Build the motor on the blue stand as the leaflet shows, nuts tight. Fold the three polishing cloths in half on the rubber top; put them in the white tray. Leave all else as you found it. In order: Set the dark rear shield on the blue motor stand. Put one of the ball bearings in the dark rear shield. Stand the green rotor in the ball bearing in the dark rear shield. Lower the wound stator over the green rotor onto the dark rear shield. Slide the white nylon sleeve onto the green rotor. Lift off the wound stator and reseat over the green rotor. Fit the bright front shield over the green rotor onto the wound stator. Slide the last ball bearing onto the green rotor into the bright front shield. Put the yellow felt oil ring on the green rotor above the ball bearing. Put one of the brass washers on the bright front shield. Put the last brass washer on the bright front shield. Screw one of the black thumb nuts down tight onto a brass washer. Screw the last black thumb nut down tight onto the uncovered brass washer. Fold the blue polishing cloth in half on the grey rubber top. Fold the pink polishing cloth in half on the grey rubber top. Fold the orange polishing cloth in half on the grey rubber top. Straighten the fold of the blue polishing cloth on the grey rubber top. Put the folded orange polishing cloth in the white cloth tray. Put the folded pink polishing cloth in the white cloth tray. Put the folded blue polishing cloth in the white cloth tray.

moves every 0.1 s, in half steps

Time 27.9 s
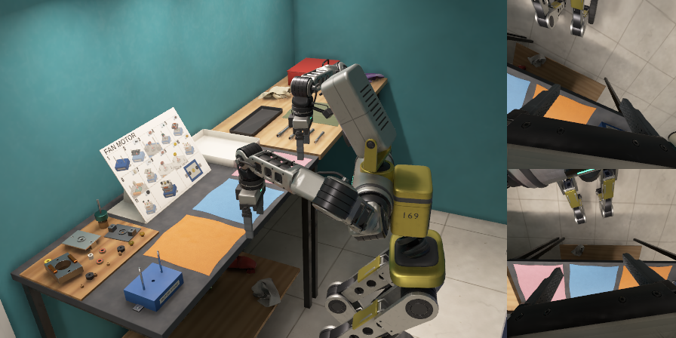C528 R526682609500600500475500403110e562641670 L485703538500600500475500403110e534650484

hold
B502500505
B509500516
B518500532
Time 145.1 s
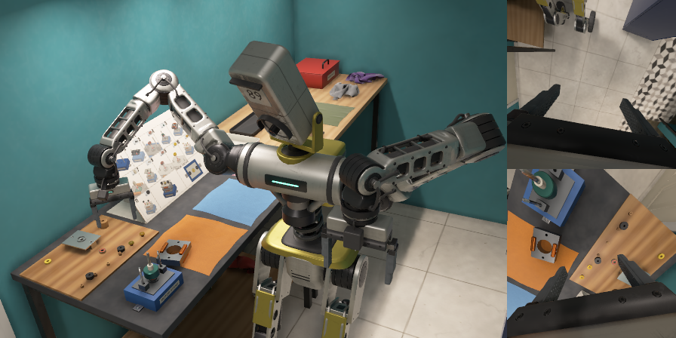C528 R384703552500600500405500470093e422619606 L537663435500600500588500453110e601610469

R557500465500534498500
R555500466500534500500
R553500468500532500500
R549500470498528500500
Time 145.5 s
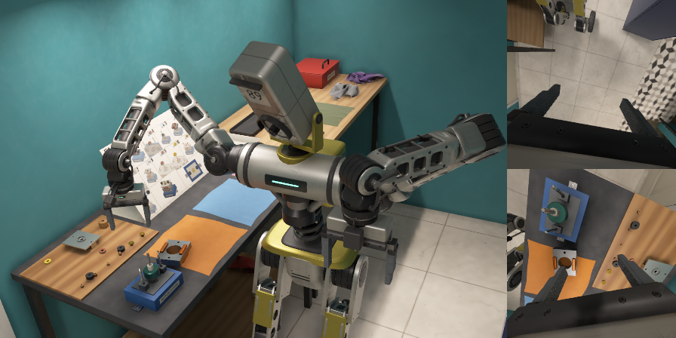C528 R396703545500600501400500494093e423615602 L537663435500600500588500453110e601610469

R542500473498524500500
R538500477500522500500e497496492
R532500481500520498500e490508499
R528500482498516498500e490508499
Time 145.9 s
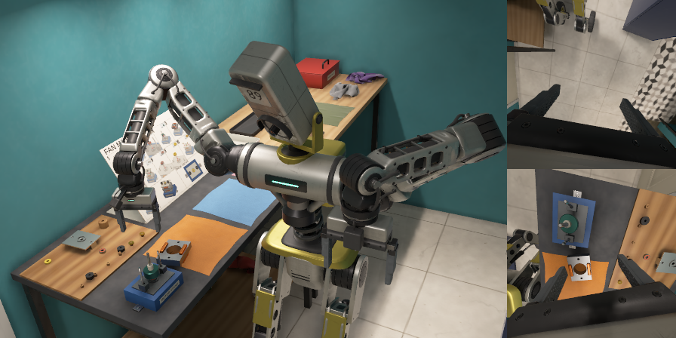C528 R403703540500600500401500511093e422614600 L537663435500600500588500453110e601610469

R521500486498512500500e496500496
R517500489500510500500
R513500493500508500500
R508500495
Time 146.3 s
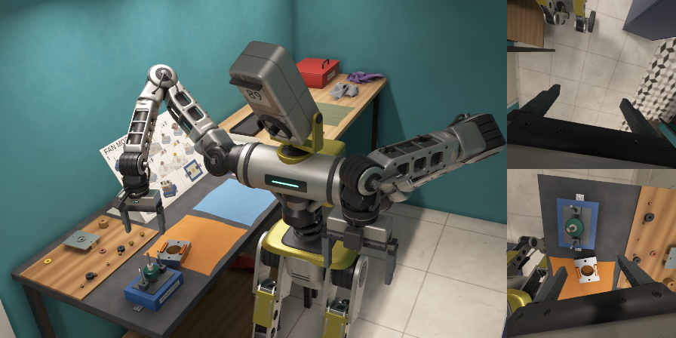C528 R407703538500600500402500517093e421613599 L537663435500600500588500453110e601610469

R504500496500502500500
hold
hold
hold
B495500499
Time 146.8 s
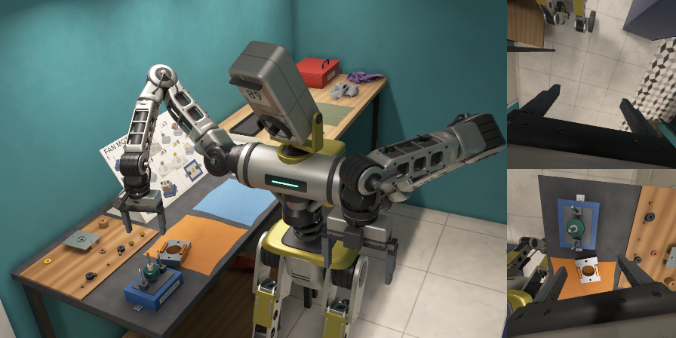C528 R407703537500600500402500518093e421613599 L537663435500600500588500453110e601610469

B483500495
B467500490
R502498506 B456501486
B454501486
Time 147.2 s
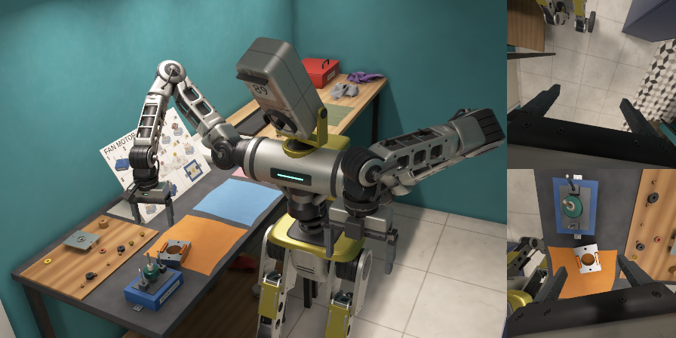C528 R411703548500600500402500520093e429613612 L539663443500600500587500451110e605610478

B461500488
B476500492
hold
hold
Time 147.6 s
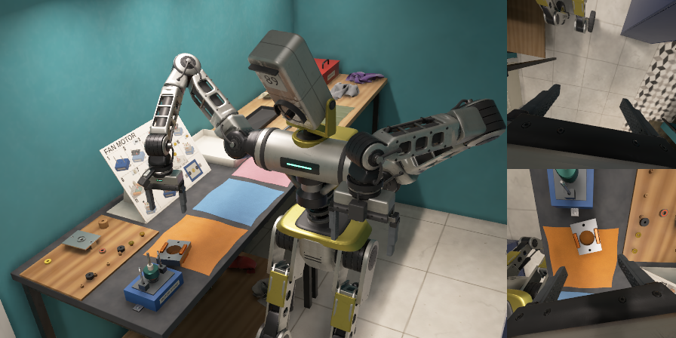C528 R419703565500600500403500523093e436613625 L544662456500600499586500449110e609610486

hold
hold
hold
hold
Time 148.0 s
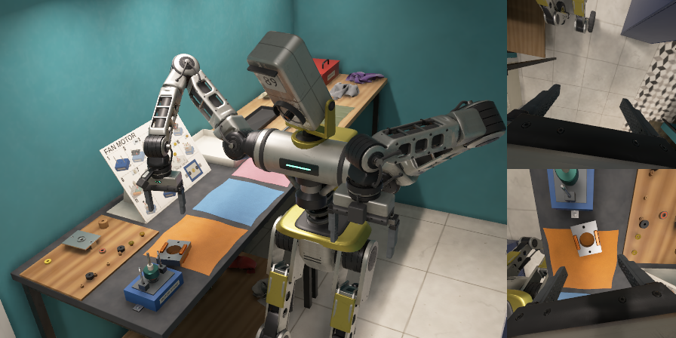C528 R418703563500600500403500523093e436613624 L543662455500600500586500449110e608610486

hold
hold
hold
hold
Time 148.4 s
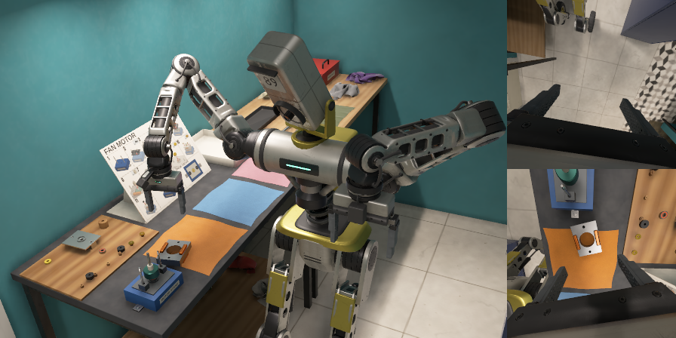C528 R418703563500600500403500523093e436613624 L543663455500600500586500449110e608610486

hold
hold
R500512496
R501526492
R503542486
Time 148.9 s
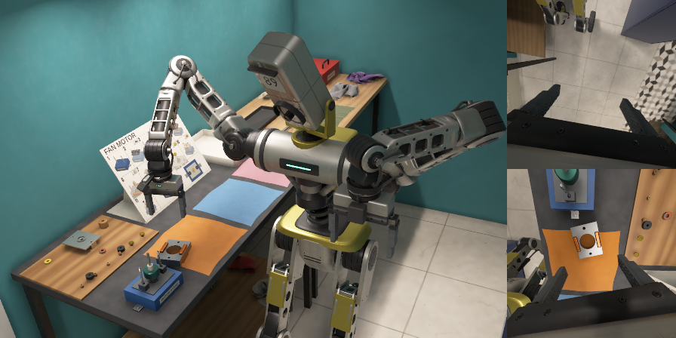C528 R418706563500600500403500523093e433614623 L543663455500600500586500449110e608610486

R503554484
R503564482
R503568482
R503566486
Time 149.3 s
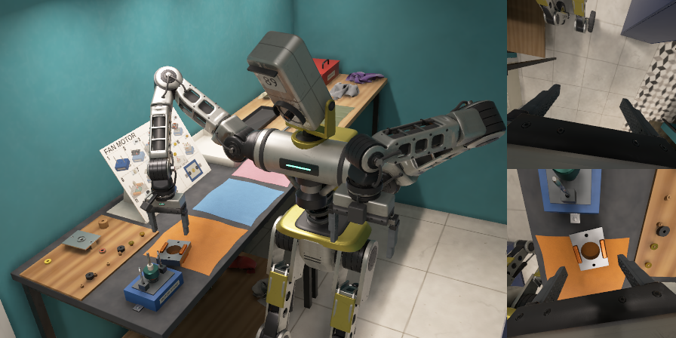C528 R419719559500600500403500523093e423619615 L543663455500600500586500449110e608610486

R503560490
R500554496
R500548498500500500497
R500540500
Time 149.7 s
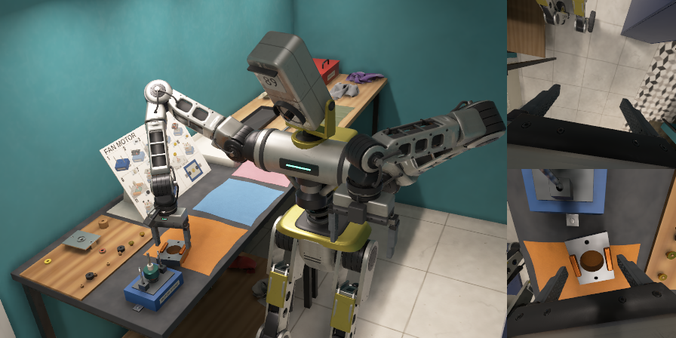C528 R419733558500600500403500523090e416628611 L543662455500600500586500449110e608610486

R500534500e485524491
R500528500
R500522500
R500516500
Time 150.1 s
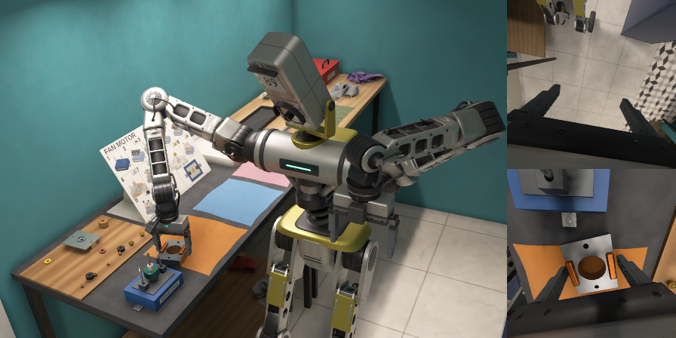C528 R419739558500600500403500523090e413633609 L543663455500600500586500449110e608610486

R500510500
hold
hold
hold
R500500500500500500494
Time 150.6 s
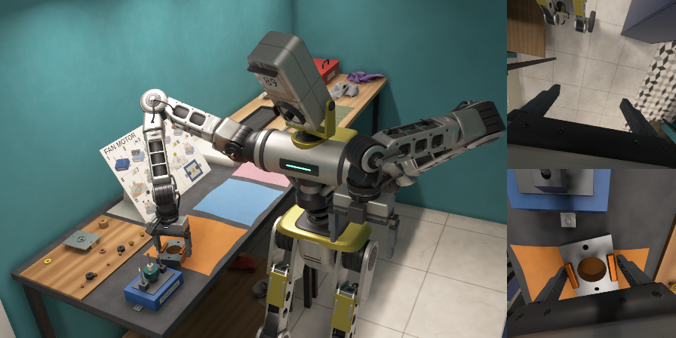C528 R419739558500600500403500523090e412635609 L543663455500600500586500449110e608610486

hold
hold
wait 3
R498500500500500500460
R498500500500500500460
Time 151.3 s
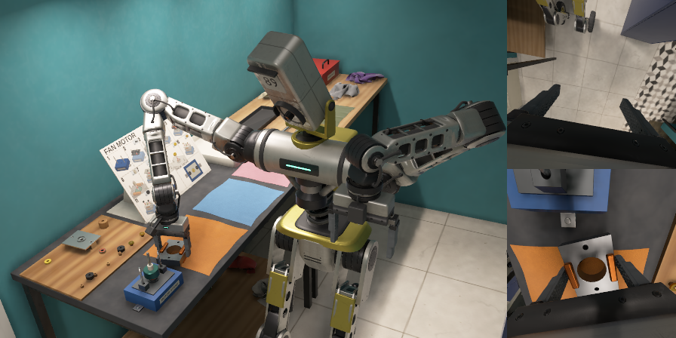C528 R419739558500600500403500523077e412635609 L543663455500600500586500449110e608610486

R500500500500500500460
R500500500500500500490
R500500500500500500490
R500500500500500500490
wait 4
R500494500
R500486500
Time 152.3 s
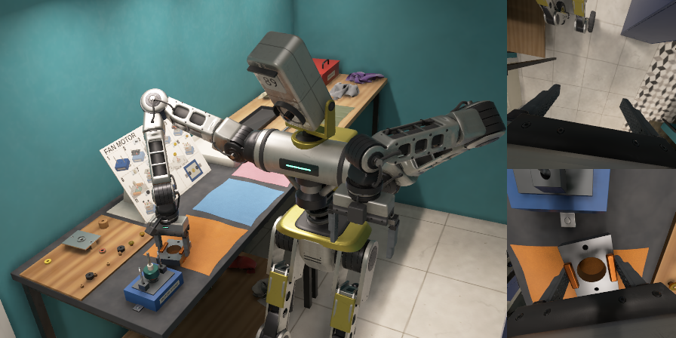C528 R419739558500600500403500523078e412635609 L543663455500600500586500449110e608610486

R500478500
R500468500
R500456498
R500450500
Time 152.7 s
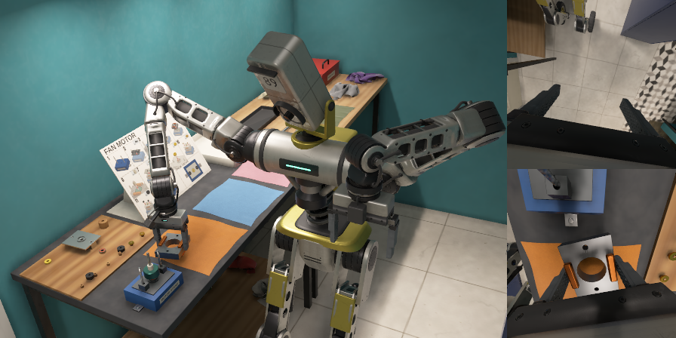C528 R419732558500600500403500523078e415629610 L543662455500600500586500449110e608610486

R500446500
R498442498
R495436492500502500500
R489432485500504500500
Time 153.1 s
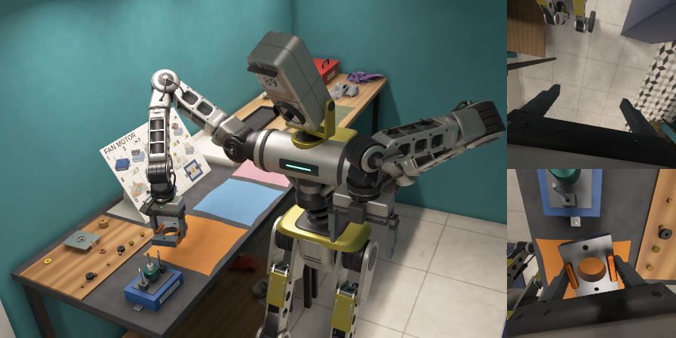C528 R418719557500600500403500524078e421621614 L543662455500600500586500449110e608610486

R478434476500506500500e518478503
R471440467500508500500
R463448459500510502500
R460456453500512502500
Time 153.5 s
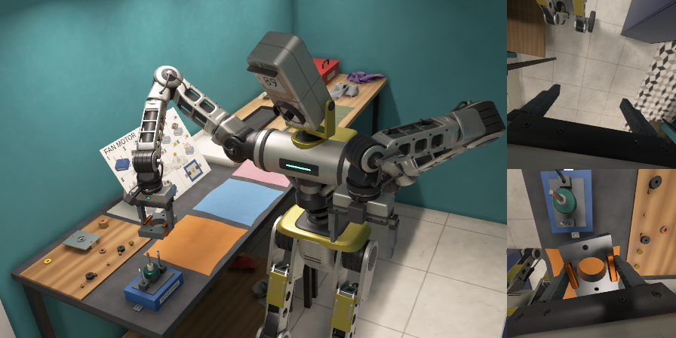C528 R412707549500600500405500531078e423618612 L543662455500600500586500449110e608610486

R458462448498512500500
R458468448498512500500
R460478451500512500500
R464486453500512500500
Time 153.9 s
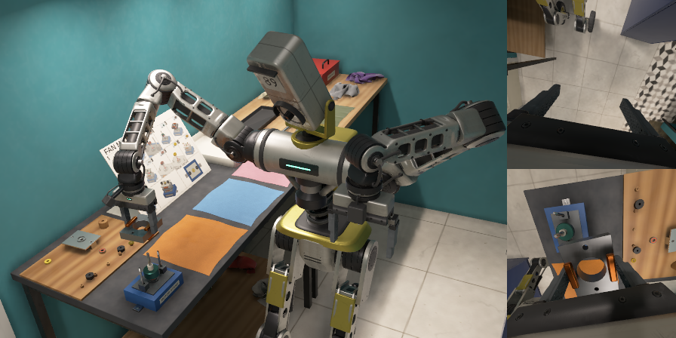C528 R403702538501600500408500539078e419618603 L543663455500600500586500449110e608610486

R469492457500512502500
R475496462498510502500
R480496470498508500500
R484496479500506500500
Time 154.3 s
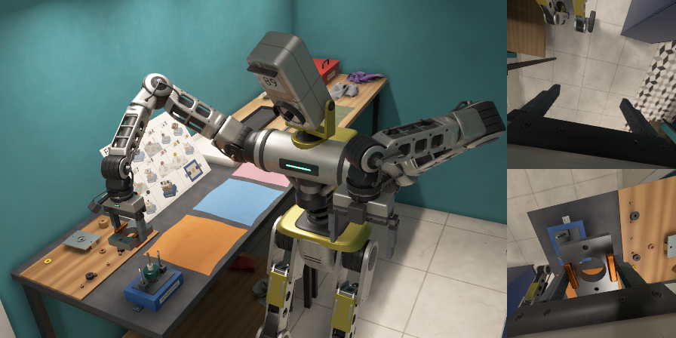C528 R397702531501600500411501546078e417618595 L543663455500600500586500449110e608610486

R489496485
R495496490500502502500
hold
hold
R500496500
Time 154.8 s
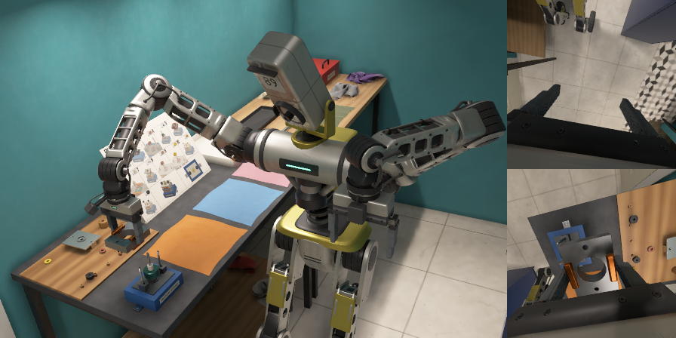C528 R396702529500600500412500547078e417618592 L543663455500600500586500449110e608610486

hold
R500496500
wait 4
R506496497
R513496493
R521496488
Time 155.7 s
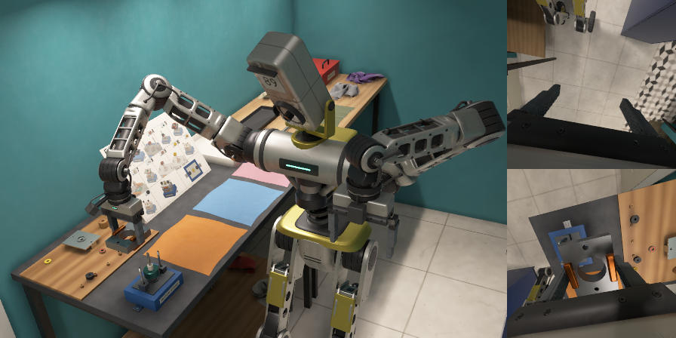C528 R397702528500600500412500547078e417618591 L543663455500600500586500449110e608610486

R527496484500500498500
R536496479502500498500e501496484
R540496475e497502484
R540496475e499500482
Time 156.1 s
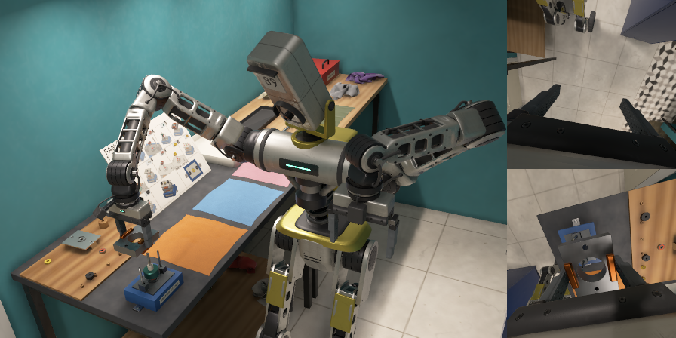C528 R403702524501600501412500547078e417617587 L543662455500600500586500449110e608610486

R538500477e497504484
R527512484e489516487
R515522491
R504526498500500498500
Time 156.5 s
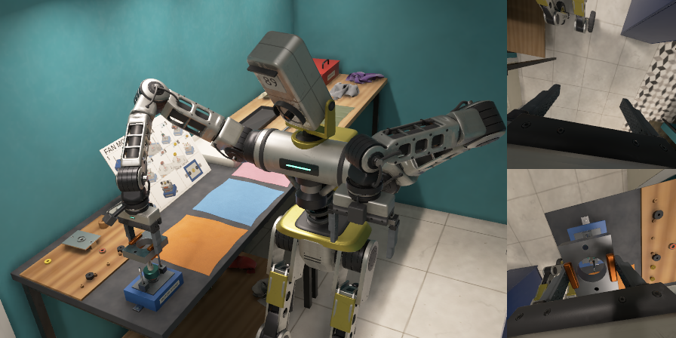C528 R410705520501600501412500547078e416619584 L543663455500600500586500449110e608610486

R502522500
R500516500
R500512500
R500508500
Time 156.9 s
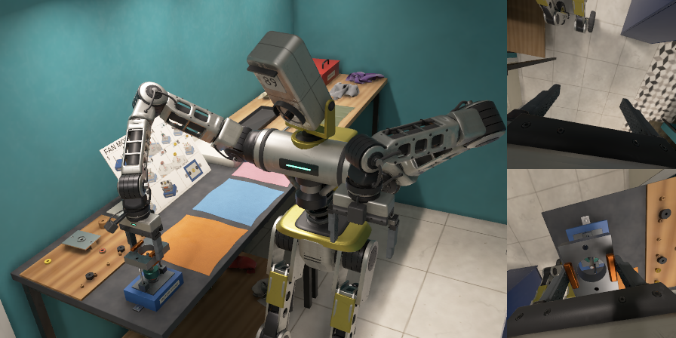C528 R410710520501600501412500547078e415621582 L543663455500600500586500449110e608610486

R502504500
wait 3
R500496500
hold
R500498500
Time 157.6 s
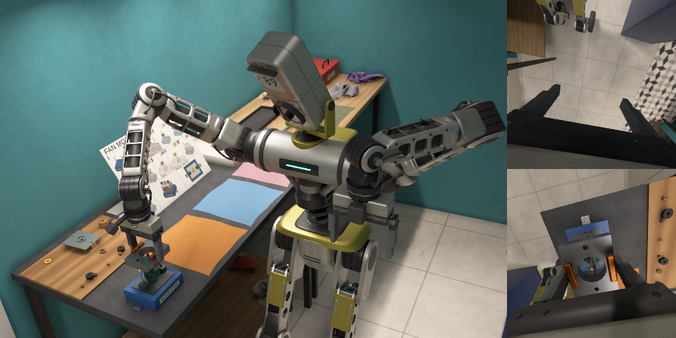C528 R410711520501600501412500547078e415621582 L543663455500600500586500449110e608610486

R500500500
R500502500
R500502500
R500502500
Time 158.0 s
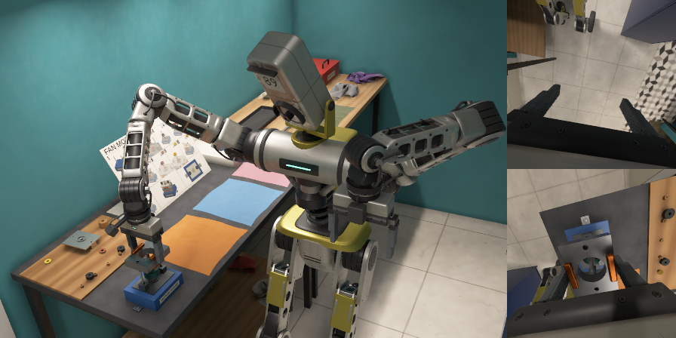C528 R410712520501600501412500547078e415621581 L543663455500600500586500449110e608610486

R502502500
R502500500
R500500500
R500498500
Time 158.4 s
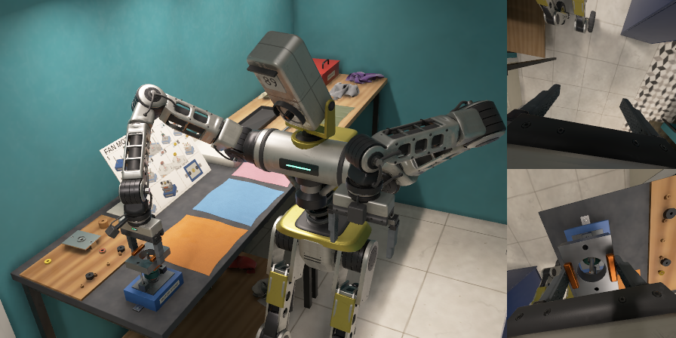C528 R410714520501600501412500547078e414622581 L543663455500600500586500449110e608610486

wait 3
R500498500
R500502500
R500506500
R502508500
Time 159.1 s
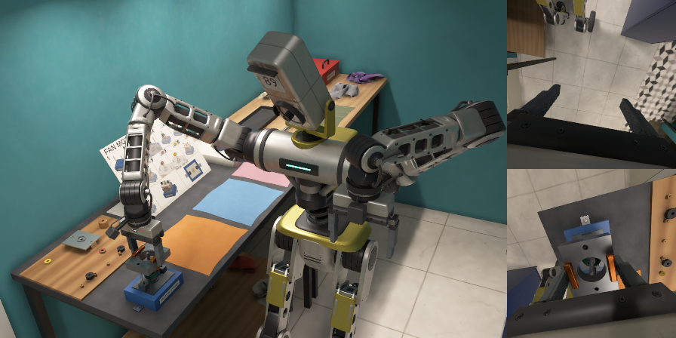C528 R410715520501600501412500547078e414622580 L543663455500600500586500449110e608610486

R502512500
R502514500
R500514500
R500514500
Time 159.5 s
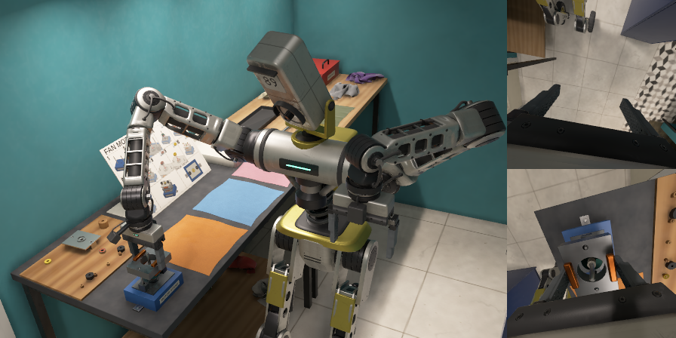C528 R410718520501600501412500547078e414623579 L543663455500600500586500449110e608610486

R500510500
R500506500
R500504500
hold
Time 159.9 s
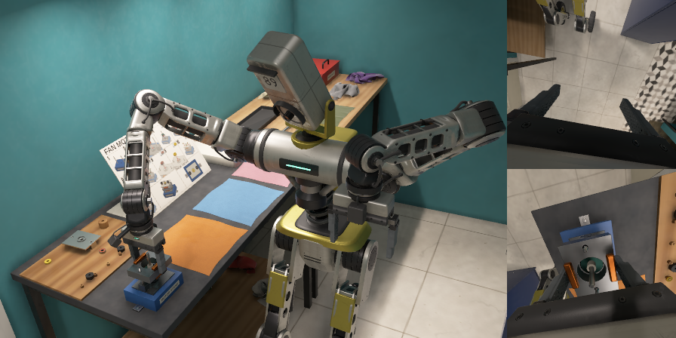C528 R410721520501600501412500547078e413624578 L543663455500600500586500449110e608610486

hold
hold
hold
R502500500
R502502500
